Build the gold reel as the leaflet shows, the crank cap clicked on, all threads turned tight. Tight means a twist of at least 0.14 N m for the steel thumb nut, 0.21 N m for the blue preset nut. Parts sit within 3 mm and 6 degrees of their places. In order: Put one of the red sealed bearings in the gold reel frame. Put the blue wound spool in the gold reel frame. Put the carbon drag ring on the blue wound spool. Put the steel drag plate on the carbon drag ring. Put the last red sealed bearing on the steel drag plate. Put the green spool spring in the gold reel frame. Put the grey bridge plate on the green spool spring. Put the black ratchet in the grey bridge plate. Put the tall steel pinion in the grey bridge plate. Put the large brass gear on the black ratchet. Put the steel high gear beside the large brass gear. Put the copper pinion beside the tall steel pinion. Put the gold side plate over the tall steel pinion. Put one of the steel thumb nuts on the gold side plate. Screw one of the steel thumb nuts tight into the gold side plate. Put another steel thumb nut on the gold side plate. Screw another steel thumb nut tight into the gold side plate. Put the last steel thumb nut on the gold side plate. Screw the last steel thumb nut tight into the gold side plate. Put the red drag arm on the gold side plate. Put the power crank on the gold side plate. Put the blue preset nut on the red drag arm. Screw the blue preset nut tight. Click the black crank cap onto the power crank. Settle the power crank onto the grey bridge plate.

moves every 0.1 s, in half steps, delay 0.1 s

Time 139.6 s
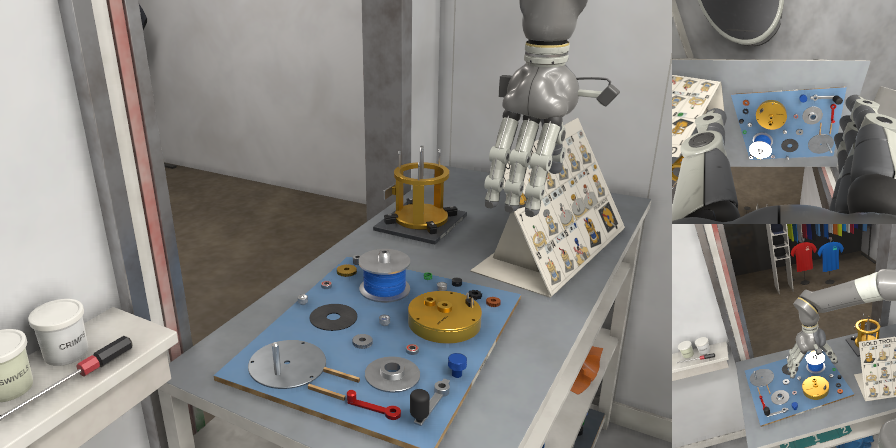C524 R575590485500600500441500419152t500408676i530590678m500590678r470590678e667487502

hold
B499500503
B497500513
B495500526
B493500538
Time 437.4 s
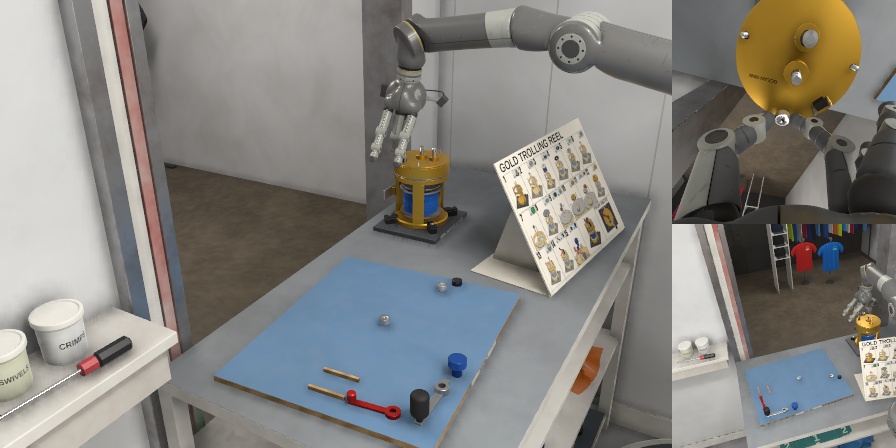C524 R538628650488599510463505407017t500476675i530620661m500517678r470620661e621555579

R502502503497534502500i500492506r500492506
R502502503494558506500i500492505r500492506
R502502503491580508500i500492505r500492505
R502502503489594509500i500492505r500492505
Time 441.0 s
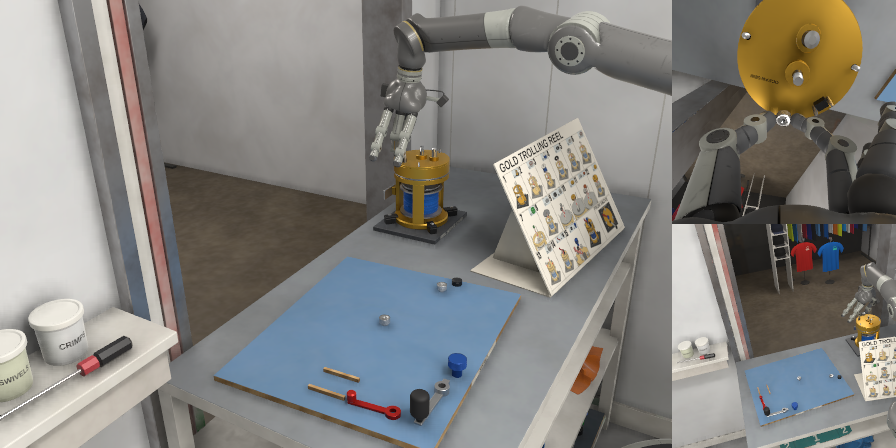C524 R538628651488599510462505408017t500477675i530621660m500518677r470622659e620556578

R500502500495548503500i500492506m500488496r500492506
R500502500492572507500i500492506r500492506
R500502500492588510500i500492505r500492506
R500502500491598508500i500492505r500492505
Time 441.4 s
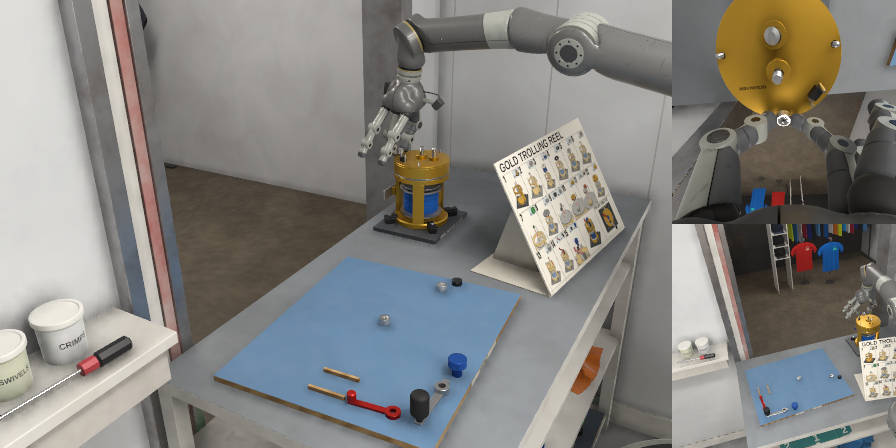C524 R538628651489599510428499431016t500478675i530611667m500518677r470613666e620556578

R500502500490600506500i500492505r500492505
R498504501492572502500i500492505r500492505
R499504498497532502500i500492504r500492504
R499504498498508501500
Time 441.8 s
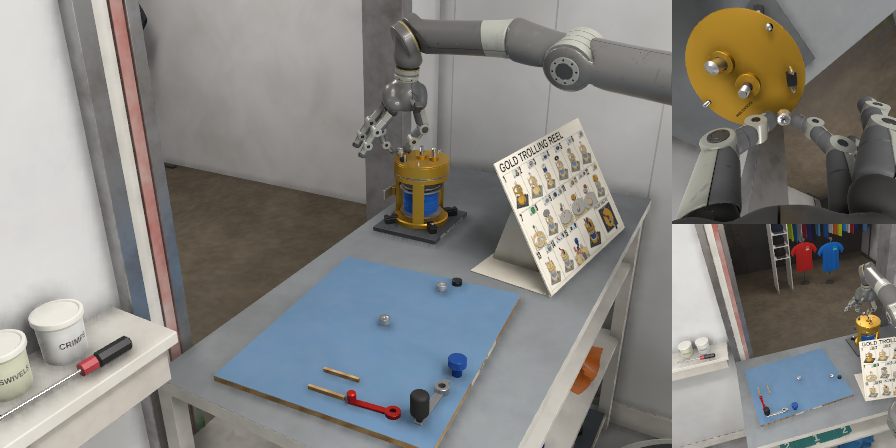C524 R539628651492599511402494483016t500479675i530601673m500519678r470603673e619564579

Ri500496502
Ri500497501r500496502
Rt500505498m500489496
R500504500498498501500t500502499i500499500m500495498r500499500
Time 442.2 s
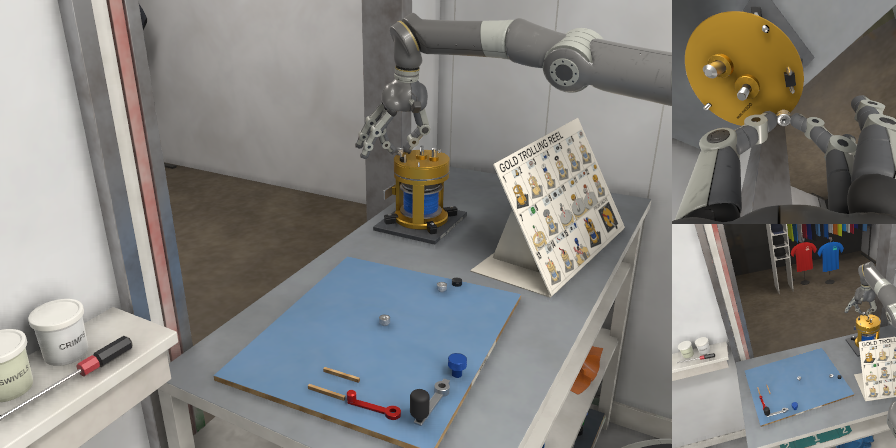C524 R539628651492599511401494484016t500479675i530595676m500519678r470597675e619564579

R500504500498496501500t500499500i500502499m500501500r500502499
R500504500501484502500t500498500m500502500
R499504498503470501500t500496501m500502500
R499504498504456500500
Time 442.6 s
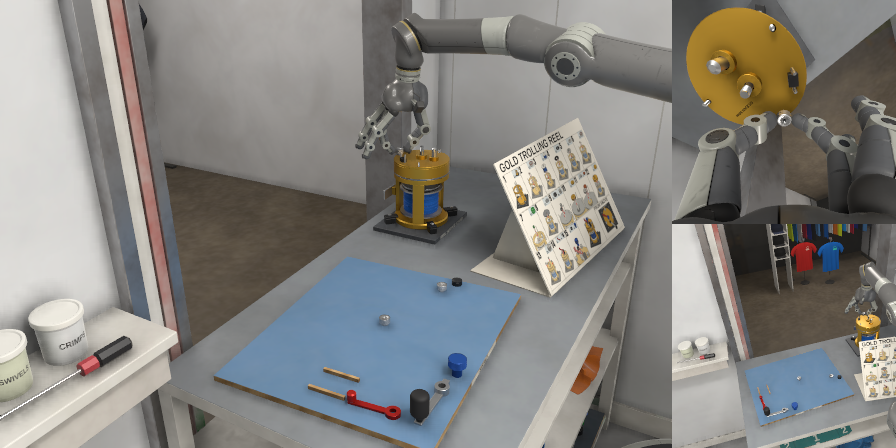C524 R539628651490599510403493475019t500478674i530596675m500521678r470598675e619561579

R499504503505446497500t500497501m500501500
R499504503507442496500t500497501
R498502504507444496500
R498502501503460498500t500497501
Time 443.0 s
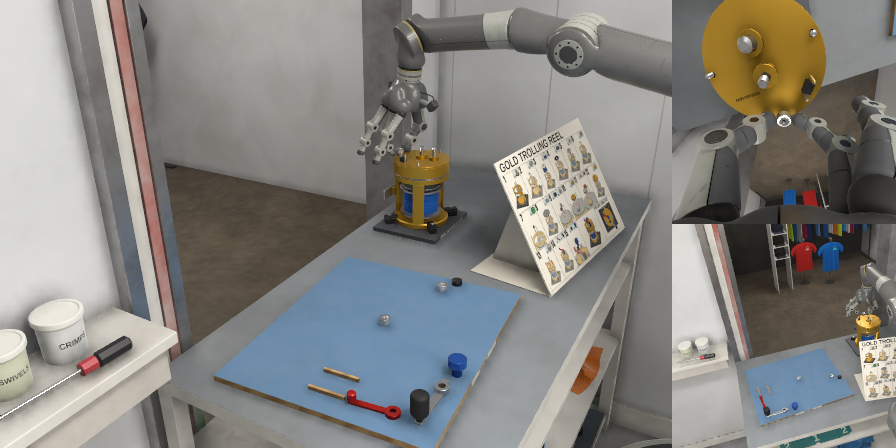C524 R539628651489599510421497439022t500477674i530597675m500522678r470598675e620556578

R500502500502484499500t500497501
hold
R498502501500500500500
hold
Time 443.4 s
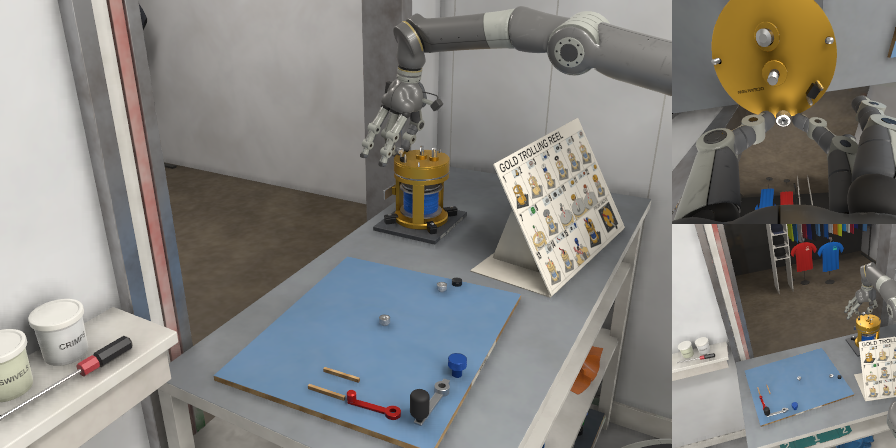C524 R538628651489599510429499430023t500475675i530597675m500522678r470598675e620556578

hold
hold
Rt500502501i500528482m500495500r500527482
hold
R500502500t500503501m500495500
